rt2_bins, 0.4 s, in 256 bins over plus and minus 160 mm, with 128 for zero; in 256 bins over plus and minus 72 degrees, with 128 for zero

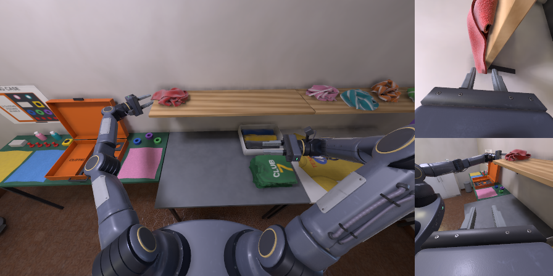R 425 -255 364, 18 95 -26, 98 -19 0, 36. L 785 350 378, 72 -70 -4, -12 -7 -99, 37. Base. Head 0 48. Camera 53 0 844, 67 0 -74, 0 -100 0

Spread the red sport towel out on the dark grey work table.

0 128 128 128 128 128 128 172 133 122 128 128 128 128 170 128 128 128 128 128
